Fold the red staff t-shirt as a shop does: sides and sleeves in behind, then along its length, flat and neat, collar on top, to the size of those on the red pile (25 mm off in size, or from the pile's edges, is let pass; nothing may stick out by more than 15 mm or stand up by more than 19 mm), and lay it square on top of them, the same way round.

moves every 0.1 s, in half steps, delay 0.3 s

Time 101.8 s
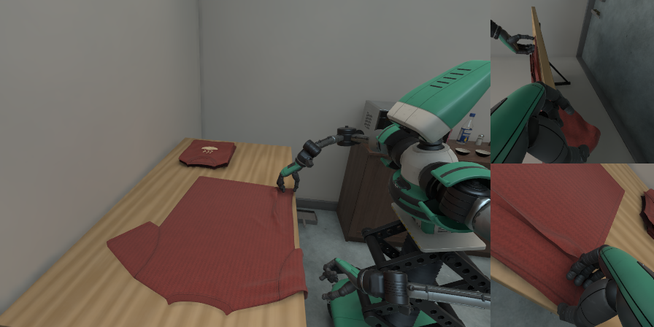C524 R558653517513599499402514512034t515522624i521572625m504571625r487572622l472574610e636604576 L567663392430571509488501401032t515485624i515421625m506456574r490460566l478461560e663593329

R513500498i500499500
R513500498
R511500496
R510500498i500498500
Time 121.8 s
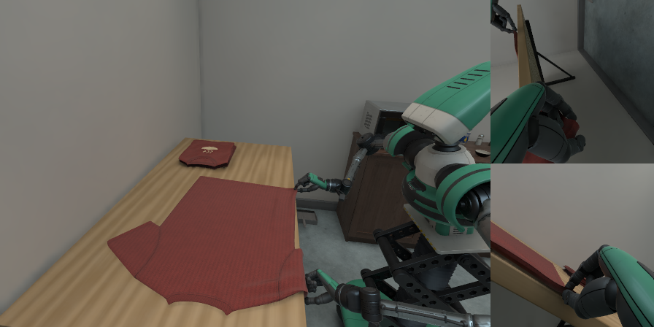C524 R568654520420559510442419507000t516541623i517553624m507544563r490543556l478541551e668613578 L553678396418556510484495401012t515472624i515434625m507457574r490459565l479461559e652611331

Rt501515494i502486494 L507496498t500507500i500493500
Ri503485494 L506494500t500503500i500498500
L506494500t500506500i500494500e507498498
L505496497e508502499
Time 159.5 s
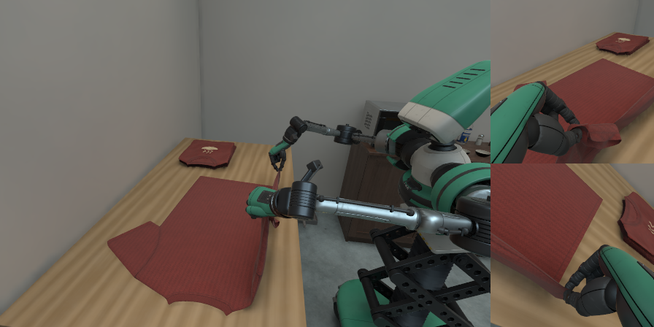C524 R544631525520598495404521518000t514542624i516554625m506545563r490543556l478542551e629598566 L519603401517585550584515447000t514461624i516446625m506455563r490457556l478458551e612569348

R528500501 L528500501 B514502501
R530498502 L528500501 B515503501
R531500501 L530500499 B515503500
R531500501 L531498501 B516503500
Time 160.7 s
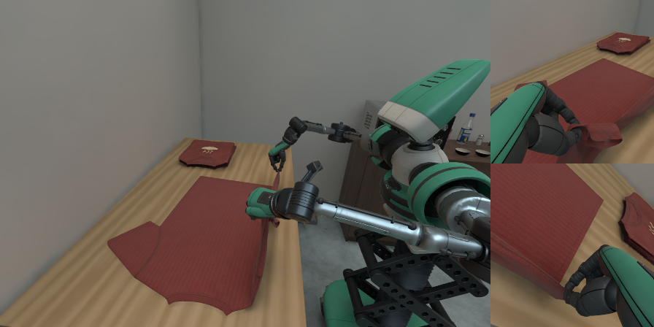C524 R544631525520598495404521518000t514542624i516554625m506545563r490543556l478542551e624598573 L519603400516585551584515448000t514461624i516446625m506455563r490457556l478458551e609572335

R536498502 L536498502 B517503500
R534500503 L534500501 B517503500
R534498501 L534500501 B517503500
R531500501 L533498502 B517503500
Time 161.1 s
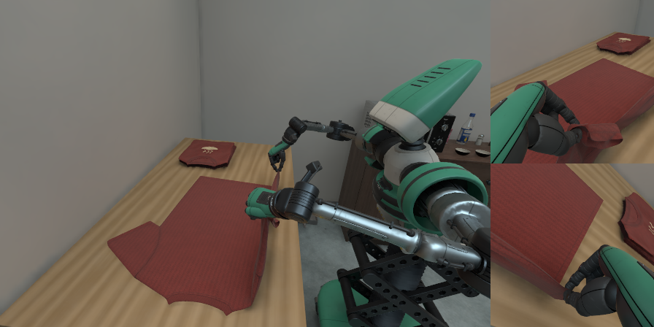C524 R544631525520598496404521518000t514542624i516554625m506545563r490543556l478542551e622597576 L518603401516585551584515448000t514461624i516446625m506455563r490457556l478458551e607576331

R530502502 L531500501 B516503501
R530500502 L531500501 B515502501
R531498501 L530500502 B514502500
R528498501500502500500 L527498502 B513502500
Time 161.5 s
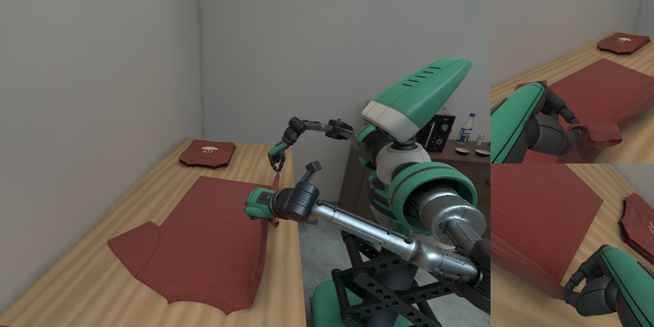C524 R543631525520598496404521518000t514542624i516554625m506545563r490543556l478542551e621595578 L518603401516585551584515448000t514461624i516446625m506455563r490457556l478458551e606580328

R526500501 L526498501 B513503500
R521500500 L524500500 B512502500
R520498501 L521500500 B511502500
R520498501 L520498501 B509501500
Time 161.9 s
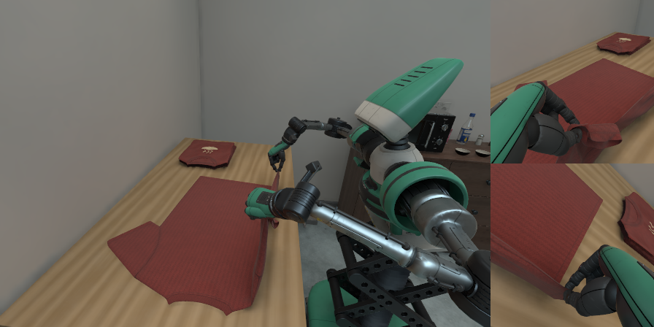C524 R543631525520598495404520518000t514542624i516554625m506545563r490543556l478542551e620594579 L518603401516585551584515448000t514461624i516446625m506455563r490457556l478458551e604585327

R519500503 L517496502 B508502500
R516500500 L516498500 B507501500
R513500501 L513500501 B506501500
R508500499 L508500499 B505501500
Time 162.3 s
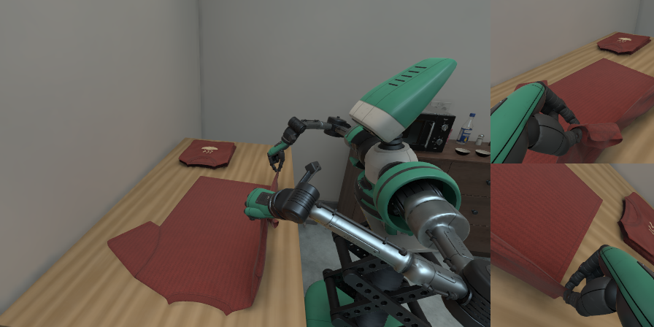C524 R543631525520598496404521518000t514542624i516554625m506545563r490543556l478542551e620592580 L518603401516584551584515448000t514461624i516446625m506455563r490457556l478458551e602588326

R507500501 L507498501498500499500 B504501500
R506498500 L506500500
hold
hold
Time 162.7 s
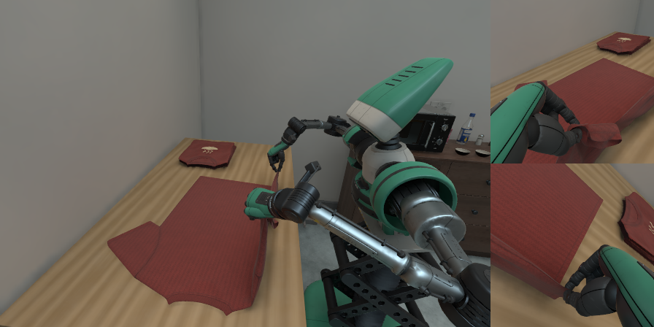C524 R543631525520598495404521518000t514542624i516554625m506545563r490543556l478542551e620591580 L518603400516585551584515448000t514461624i516446625m506455563r490457556l478458551e601590325

hold
hold
hold
hold
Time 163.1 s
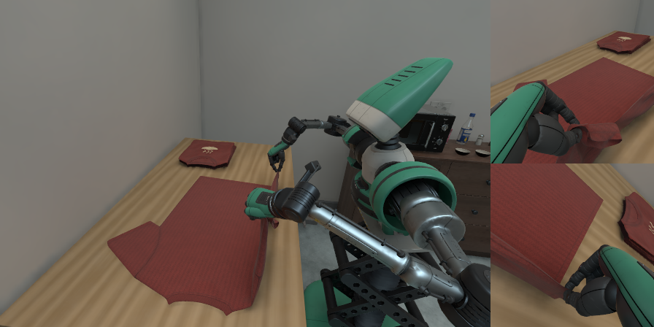C524 R543631525520598495404521518000t514542624i516554625m506545563r490543556l478542551e620591580 L518603401517585550584515448000t514461624i516446625m506455563r490457556l478458551e601591325

hold
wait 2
Le499508502
hold
Re501504498 Le496516502
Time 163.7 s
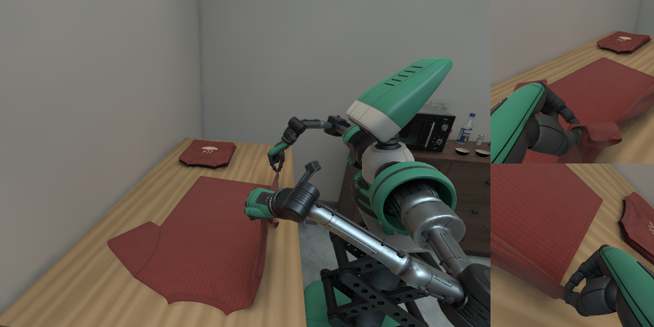C524 R543631525520598495404521518000t514542624i516554625m506545563r490543556l478542551e620591580 L518604400517585550584514448000t514461624i516446625m506455563r490457556l478458551e601591325

hold
Le493518505
Le490526505
Le490530505
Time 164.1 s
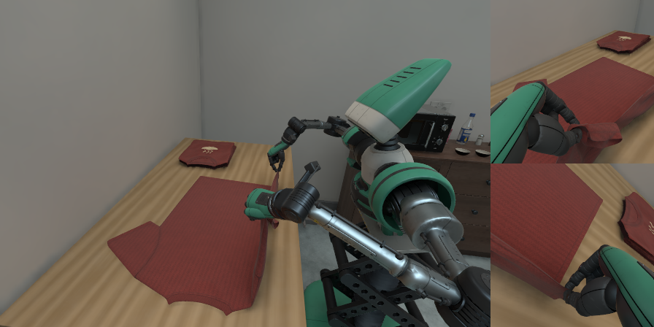C524 R543631525520598495404521518000t514542624i516554625m506545563r490543556l478542551e620592580 L518604400517585551584514448000t514461624i516446625m506455563r490457556l478458551e601592325

Le489534506
Le486542509
L497498503e482538511
R496500502 L488500505498500499500e476510509
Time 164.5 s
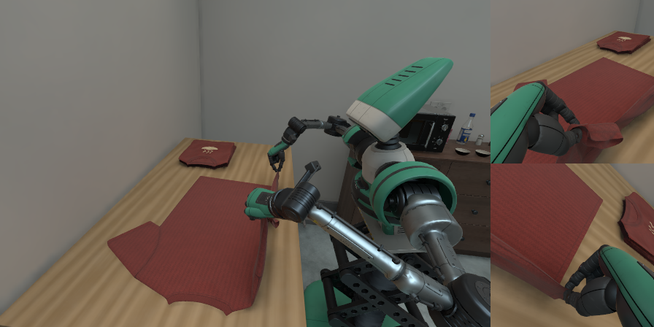C524 R543631525520598495404521518000t514542624i516554625m506545563r490543556l478542551e620592580 L518604400517585551584514448000t514461624i516446625m506455563r490457556l478458551e599597326

R490502502500500497500 L476504506498500496500e480482501
R486502504498500496500 L468504506497498495500e473476503
R485504502498500496500 L464506505497496495500e463500512
R483504504500500494500 L462508507498496493500e455526521
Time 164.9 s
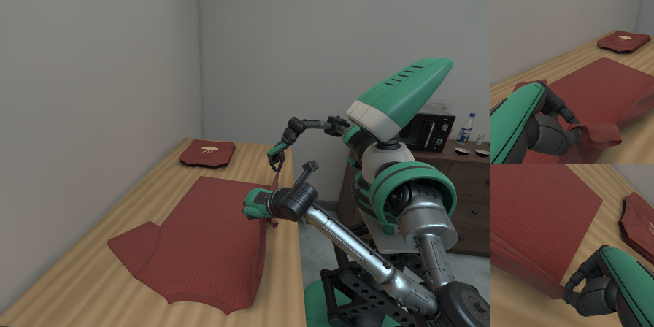C524 R542631525520598496404521518000t514542624i516554625m506545563r490543556l478542551e620592580 L516604401518585550584513448000t514461624i516446625m506455563r490457556l478458551e596603328

R483504504 L461510508497496492500e449530528
R482504505500500494500 L457514510497496492500
R480506504500500494500 L455514512497496492500
R480508504500500494500 L455518512497496492500
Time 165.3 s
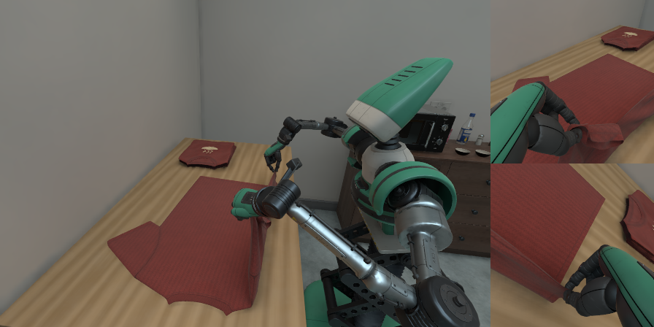C524 R539632526524597495405525518000t514542624i516554625m506545563r490543556l478542551e616593579 L509606402521584549586508449000t514461624i516446625m506455563r489457556l478458551e588603330

R479508506498500496500 L455520512495496490500
R481510507500500494500 L457522510495496490500
R480512504498500493500 L457524510495496490500
R480512504498500493500 L455528509495496490500
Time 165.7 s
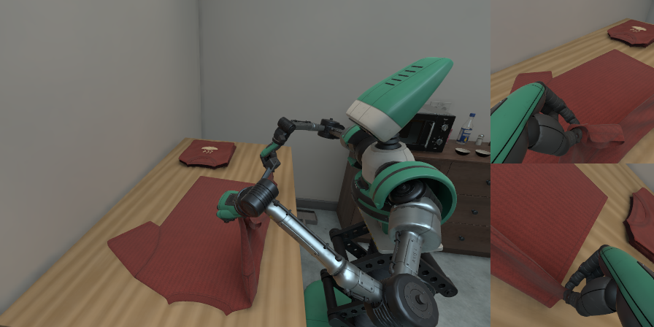C524 R535633527528596494406528518000t514542624i516554625m506545563r490543556l478542551e611595578 L500609404525584548588501452000t514461624i516446625m506455563r490457556l478458551e578608337

R480512504500500494500 L454530510495494490500
R482514505500500494500 L457532510495494490500
R483514504500500494500 L460532510495494490500
R485516505498500493500 L461534508495496490500
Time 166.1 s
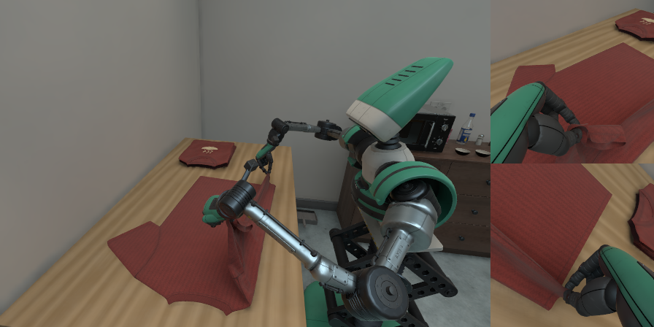C524 R531636528532594493407533518000t514542624i516554625m506545563r490543556l478542551e607597577 L491615406531583546588493454000t514461624i516446625m506455563r490457556l478458551e569610344

R483516504498500493500 L461536508495496490500
R483516504500500494500 L464538508495496490500
R485516502500500494500 L467538508495494490500
R486516504500500494500e486500495 L468540506495494490500
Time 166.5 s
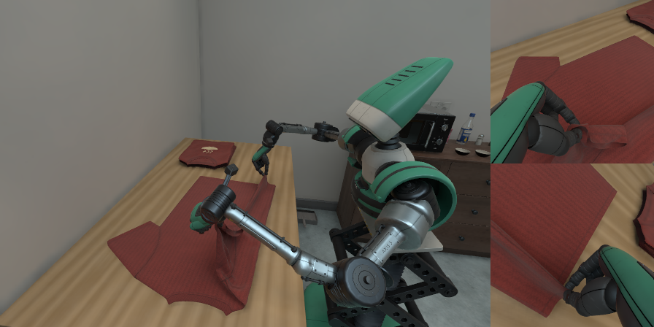C524 R528639529537593493409538517000t514542624i516554625m506545563r490543556l478542551e603599575 L483622408536582544589484457000t514461624i516447625m506455563r490457556l478458551e562610351

R489518504500500494500 L471538506497496492500
R489516504500500494500 L473540506497496492500
R489518504498500493500 L475538505497496492500
R490518502 L478542504495496490500
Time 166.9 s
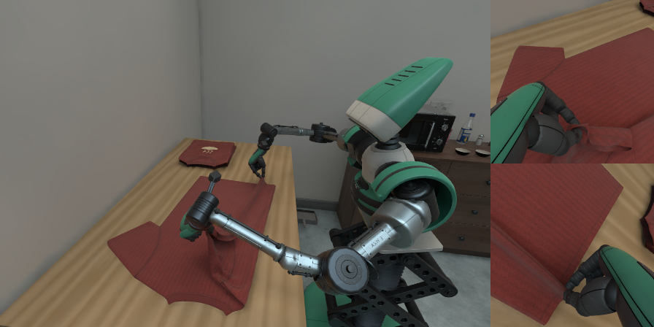C524 R525643529541591492411542517000t514542624i516554625m506545563r490543556l478542551e600600574 L476630409541581543589476461000t514461624i516447625m506455563r490457556l478458551e556610358

R493518502498500496500 L480540504494494492500
R493516502498500496500i502489496 L485538505495496493500
R494514500500500494500 L486536504497496495500
R494514500 L487532502498496493500
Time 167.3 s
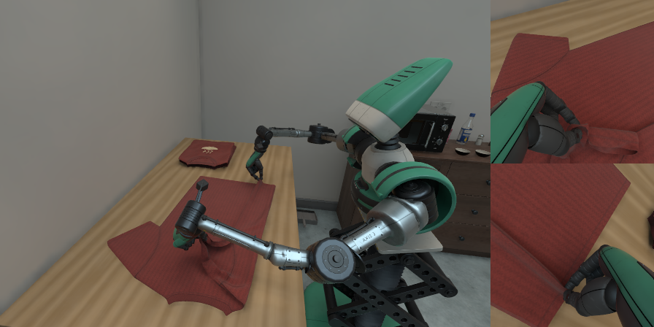C524 R523647530545589491413545517000t514542624i516554625m506545563r490543556l478542551e597601572 L471639410545579542588469463000t514461624i516447625m506455563r490457556l478458551e552610365

R496512502500500497500 L490530502498496493500
R496512502500500497500 L493528502497498495500
R499510502500500497500 L496524502497498497500
L497512500
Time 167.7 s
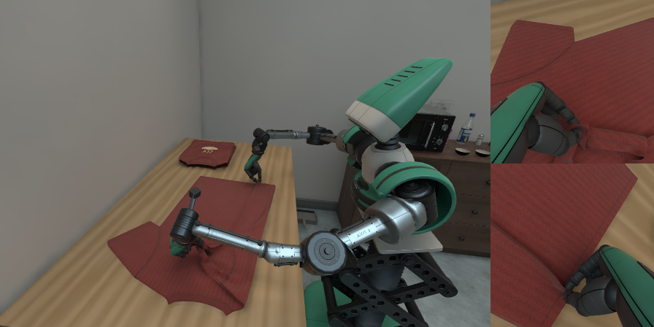C524 R522650530548587491414548517000t514542624i516555625m506545563r490543556l478542551e595603571 L469646411548577542587464467000t514461624i516447625m506455563r489457556l478458551e549609370

hold
L501498498500500500500
hold
R500500500 L500500500
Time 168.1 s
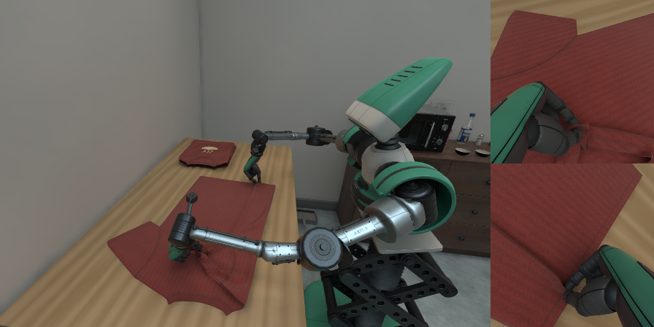C524 R521651530549587491415550516000t514542624i516555625m506545563r490543556l478542551e594603571 L468650411549577541587462468000t514461624i516447625m506455563r490457556l478458551e548609373

R498500499
R494500500 L499502502
R493500502
R493502502498500499500 L500502500
R493502502 L500502500
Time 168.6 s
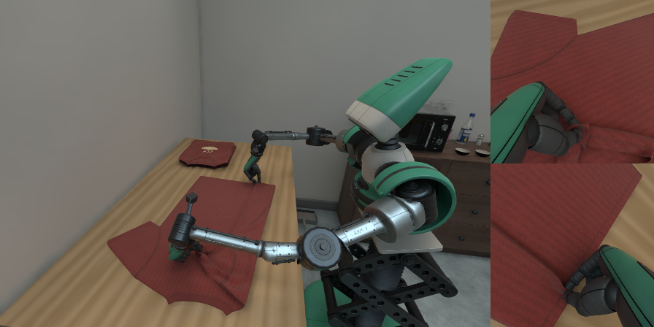C524 R521651530549587491415550516000t514542624i516555625m506545563r490543556l478542551e594603570 L468650411549576541587462468000t514461624i516447625m506455563r490457556l478458551e548609373

R492500501 L500504500
R492498501500500503500t502509497i501490496m500500501r500500501 Li501508497
R497498500502500507500t502504499i501494498m500498503r500499502l500500502 L499500502499500504500t502494499i501504499m500502503r500501504l500501501
R500498500504500511500t502497500i500501500m500500506r500498505l501498507 L499498502499500507500t501501500i499497500m500503506r501504505l501501504
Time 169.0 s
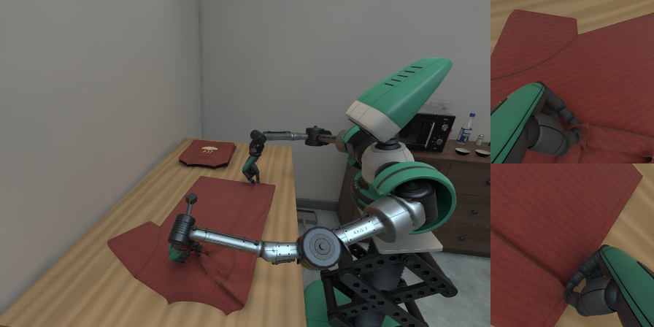C524 R520652531550586490415551516000t514542624i516555625m506545563r490543556l478542551e593604570 L468651411549576541587462468000t514461624i516447625m506455563r490457556l478458551e548609373

R500498500502500513500t501494500i499503500m500499507r500498508l501498505 L499498502498502509500t501504501i499495501m500501510r500502509l501502505
R499498502502500513500t501492500i499505500l500499503 L499498502498502509500t501507500i499493500m500500508l500501504
R500498503502500513500t501493500i499505500m500500502l500500502 L497498503498502509500r500500504
R500496500502500513500i499505500m500500502r500500502 L499498502499500507500i499496500m500500502r500500502l500500502
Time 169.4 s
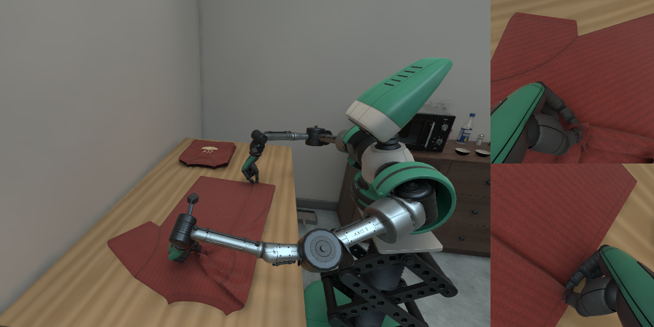C524 R519652531545589492413546517000t514540624i516555625m506544567r490541559l479540555e594604570 L467651411547578541588464468000t514461624i516445625m506457567r490460560l478459553e548610373

R500496500501500511500m500500502r500500502 L499498502499500507500t500503500i499497500
R500498500502500513500t500497500i500504500l500500502 L499498502499500510500t500504500i499496500
R500498500502500513500m500500502 L499498502499502510500l500500501e508502485
R500498500502500513500t500496500i500504500m500500502 L499498502498502509500t500505500i500495500
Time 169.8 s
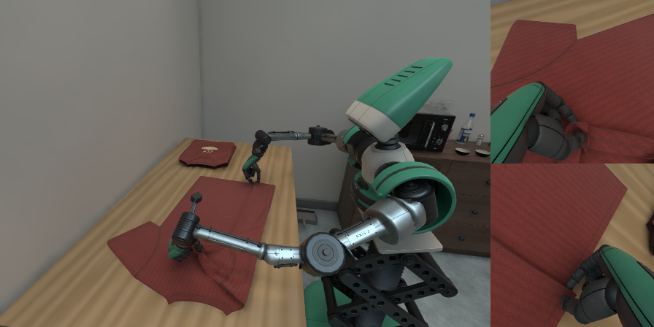C524 R518651531537593493409538517004t515533624i515561625m507544571r490540565l478540558e597603572 L467651412543581539589469468005t515468624i515439625m507457574r490460565l478460557e550611371

R499498502502500513500l501499501 L499498502499502507500
R497498500502500513500t500497500 L497500503499502510500i500496500l501501501
R493496502502500513500 L493498502498500511500i500498500
R492496501502500513500t500498500i500502500 L492496503497500513500t500502500
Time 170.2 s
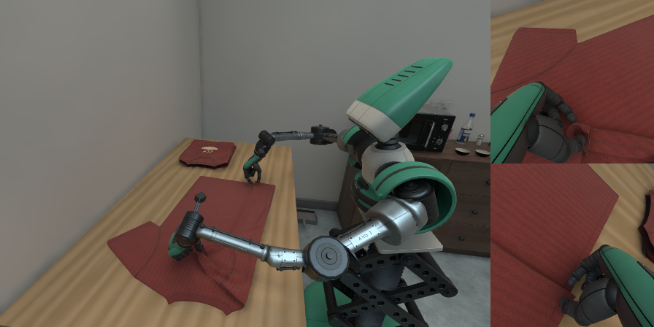C524 R518651531529596494406529518009t515530624i516564625m507544574r490540566l478540559e600603573 L466651412538585538591474467012t515472624i515435625m507457574r490460566l478460558e551612368

R490496502504500514500 L490496505495502514500i500499500l500500501
R489498504502500515500t500498500i500503500 L489496506495502514500
R487496502502500515500 L488496505494502513500
R489496501502500515500t500498500 L490496505495502512500t500502500i499498500
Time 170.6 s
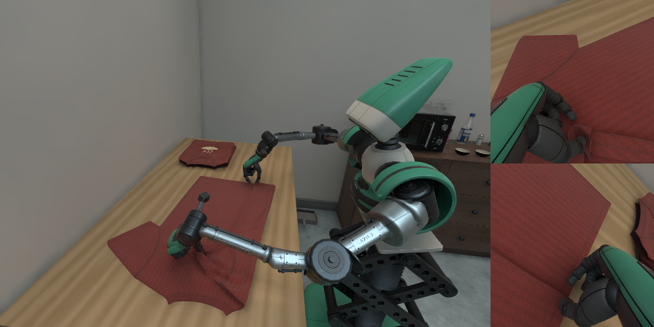C524 R516651531520598496404520518013t515527624i516566625m507544574r490540566l479539560e602602574 L464650412531588536592481467015t515474624i515432625m507457574r490460566l479461559e552613367

R489496501504500514500 L490496505497502513500
R490492502502500513500t500498500i499502500 L490492502495500514500i500498500
R489480504501502508500t500498501 L493478502494500513500
R487470502500502506500 L496468502489500512500
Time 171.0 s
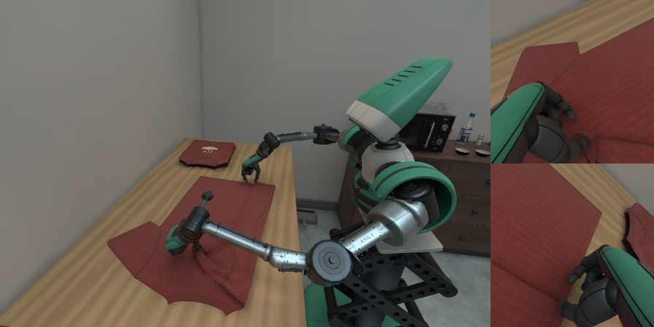C524 R513650532509600498402509518016t515526624i516568625m507544574r490540566l479539560e604602575 L462650413523592532593488465017t515476624i515431625m507457574r490460566l478461560e553614367

R486466501500500503500i500501500 L496462502489500512500
R487466502500500503500t500499500i500501500 L494464500489500512500t501501500i500499500
R487466502502500504500t500499500 L494462500489500512500
R489466501502500504500t500498500i500502500 L496462502489502512500t500502500
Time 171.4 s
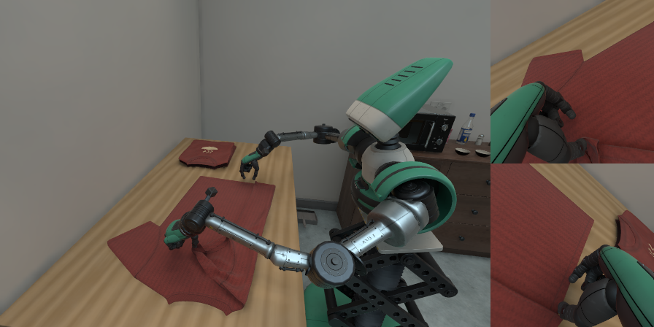C524 R510646532504600499402504519019t515523625i515570625m507544574r490540566l479539560e604602575 L460645414515595527594495466019t515477624i515429625m507457574r490460566l478461560e553613365

R487466499 L496462502489502512500i500499500
R489472501500500503500 L496470502492500509500
R494486500 L497484500496500505500
L500496500
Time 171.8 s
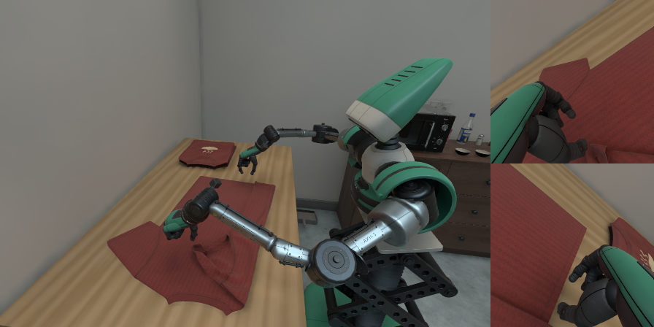C524 R507639533501600499402501519021t515522625i515572625m507544574r490540566l479539560e603601575 L458638413507598520594501465021t515478624i515428625m507457574r490460566l478461560e553611364

hold
hold
L513502503500504503500
L526502510500508506500i500499500
L538504512501512508500t500496500i500504500m500500499r500500499l500500499
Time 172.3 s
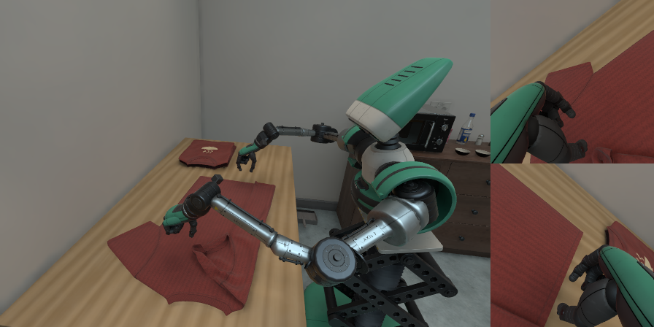C524 R506637533500600500402500519022t515521625i515572625m507544574r490540566l479539560e601601574 L457635414504599517594502465022t515479624i515428625m507457574r490460566l478461560e553609363

L541504514499514510500t500499500i500501500m499500500r501500500l501500500e525508466
Re502492501 L546506514499516510500t500497500i500503500r500500499
R500498500 L551506518499518510500t500501500i500499500m500500501r500500501
L554506518501518511500
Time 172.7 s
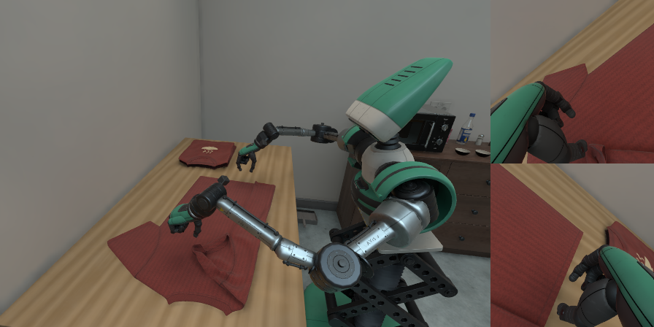C524 R506637533500600500402501519022t515521625i515572625m507544574r490540566l479539560e601601574 L462635415501599517592506461021t515478624i515428625m507457574r490460566l478461560e555611360

L555508519501518511500
L555506519501518511500
L555506519501520511500
L554506518501520511500t500496500i500504500m500500499r500500499l500500499
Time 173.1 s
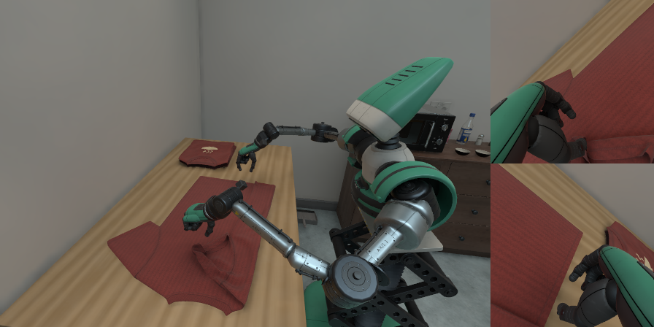C524 R506636533500600499402500519022t515521625i515572625m507544574r490540566l479539560e602600574 L471637419495599516586513450019t515477624i516429625m506457574r490460566l479461560e562613353

L551506518501518511500t500499500i499501500m500499500l500501500
L546506517499516510500t500497500i500503500m500500499
L543506514501514508500t500501500i500499500m500500501
L539504513501514508500i500499500
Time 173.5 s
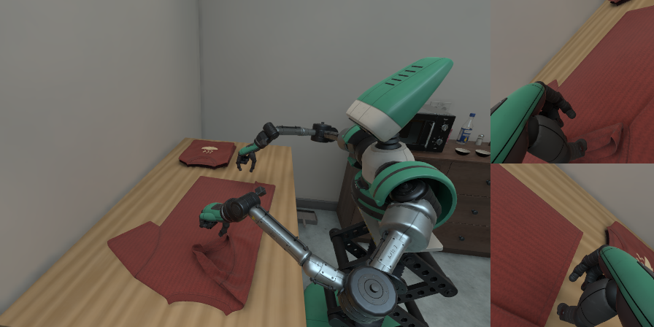C524 R506636533500600499402501519022t515521625i515572625m507544574r490540566l479539560e601600574 L482638423488598517577520439019t515477624i516429625m506457574r490460566l479461560e569615346

L530504511500512506500t500502500
L519502506500506503500l500499500
hold
hold
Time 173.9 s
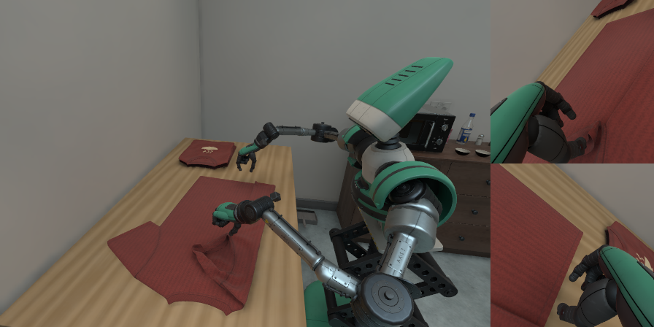C524 R506636533500600499402501519022t515521625i515572625m507544574r490540566l479539560e601600574 L491639426483597519568525431018t515476624i515430625m506457574r490460566l479461560e574615342

Lr500500501
hold
L497504500497490497500t500495499i500505499m500500499r500500499l500500499
L496508502497482495500t500499500i500501500r500499500l500501500
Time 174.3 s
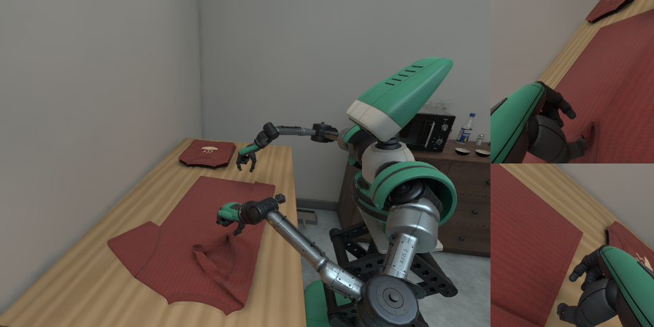C524 R506636533500600500402500519022t515521625i515572625m507544574r490540566l479539560e602600574 L493639427482597519566526429019t515477624i515429625m506457575r490460566l479461560e575614341

L495510503495476493500t500497500i500503500r500500499
L494510500494476492500t500501501i500499501r500500501
L494510500492476493500m500500501
L494510500494476495500
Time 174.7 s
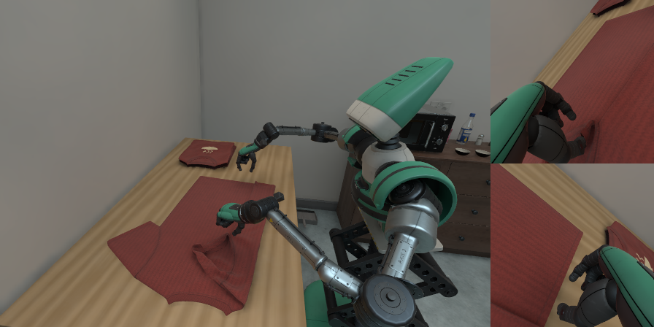C524 R506636533500600500402500519022t515521625i515572625m507544574r490540566l479539560e602600574 L493640427483597516572523435016t515475624i515431625m507457574r490460566l479461559e574615342

L494510500494474495500l500499500
L494510500495476493500
L496510502495480493500
L499512502497484495500
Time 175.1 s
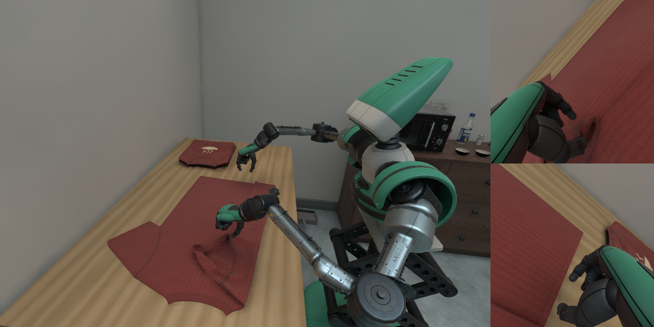C524 R506636533500600500402500519022t515521625i515572625m507544574r490540566l479539560e601600574 L491643427486598510583517447017t515475625i515431626m507457574r490460566l478462560e572617345

L500512500497488497500
L500512500498488499500i500501500
L499512502498488499500
L500512503498488496500t500499500
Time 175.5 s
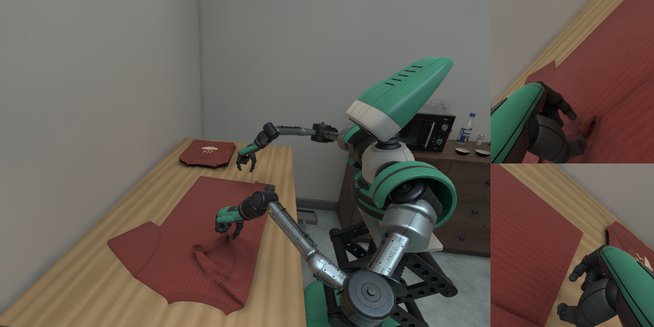C524 R506636533500600500402500519022t515521625i515572625m507544574r490540566l479539560e601600574 L491645427489599506590512459017t515476625i515431626m507457574r490460566l478461560e569618348

L499514502498488496500
L499512502498488496500
hold
hold
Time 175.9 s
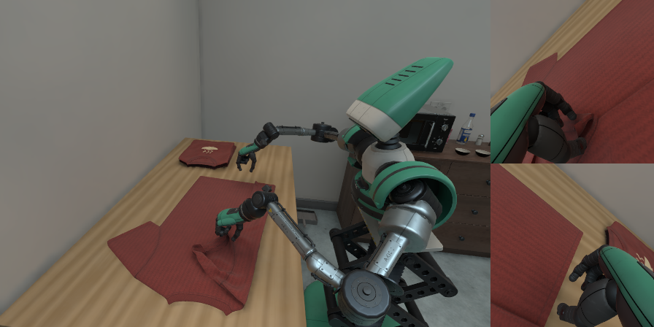C524 R506636533500600500402500519022t515521625i515572625m507544574r490540566l479539560e601600574 L491648427491600504594510467016t515475625i515431626m507457574r490460566l478461560e568620350

hold
Lt500497499i500504499
Lt501493498i501509498m500500498r500500498l501500498
Lt500496500i500505500m500499500r500500499l501500500
Lt500498500i500502500m500500499
Lt500495499i500504499m500500498r500499498l500500498
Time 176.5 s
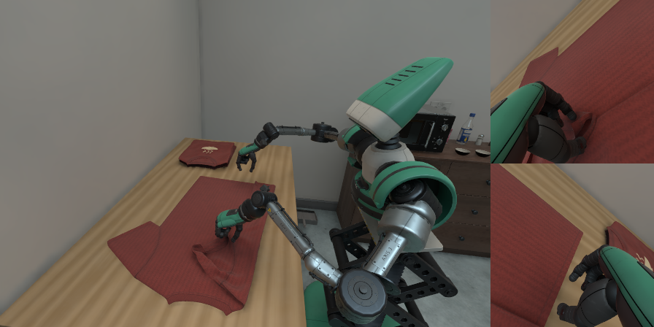C524 R506636533500600500402500519022t515521625i515572625m507544574r490540566l479539560e601600574 L491649427492600503595508470015t515474624i515432626m507457574r490460566l478461560e567621351

Lt501491498i501509497m500500497r500500497
Lm500500497
Lt500495499m500500497r500500497l501499498
Lm500500497r500500497l501499498
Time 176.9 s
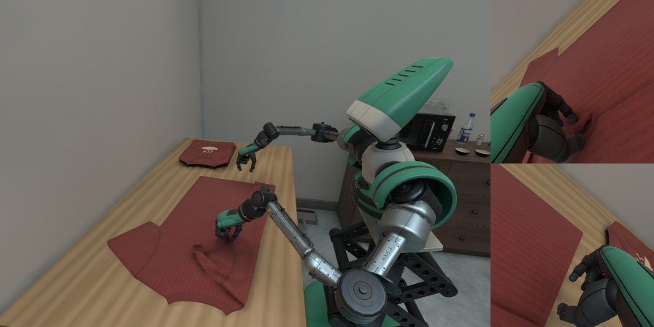C524 R506636533500600500402500519022t515521625i515572625m507544574r490540566l479539560e602600574 L491649427492600503595508470007t515469624i516438625m507457573r490460565l479461559e567621351

Lt500498500i500501500m500500497l501499498
Li500502500m500500497r500500497l500500498
Lt500497500m500500497l500500498
Lt500497499i500503500m500500497r500499497l500500498
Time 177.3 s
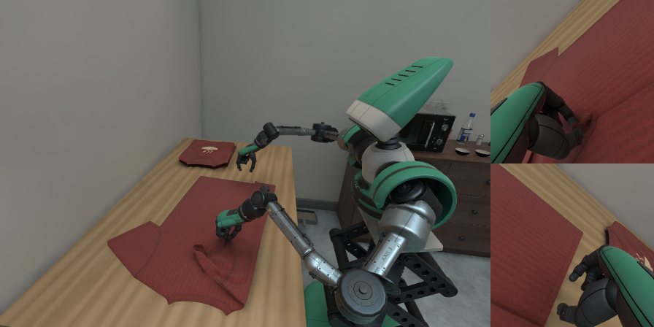C524 R506636533500600500402500519022t515521625i515572625m507544574r490540566l479539560e601600574 L491649427492600503595508470000t516462622i517445623m507456569r490460561l479460555e567621351

Lt500496499m500500497l500500498
Li501504499l500499498
Lt500495499m500499498r499499499
Li501504499
Lr499499499
Li500505499r500499499
Lt500494498
hold
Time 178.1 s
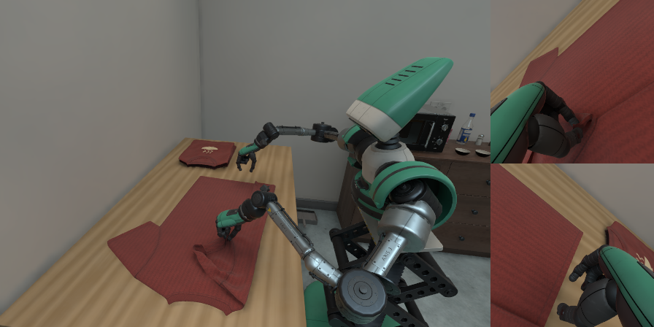C524 R506636533500600500402500519022t515521625i515572625m507544574r490540566l479539560e601600574 L491649427492600503595508470000t516461623i517446624m507455563r490458556l478459551e567621351

Li501506498
Lr500499500
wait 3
L500494503500506500500
L498490506498512499500
L495486506498516496500
L495486509498520496500
L494488510498522496500
L494490513497524495500
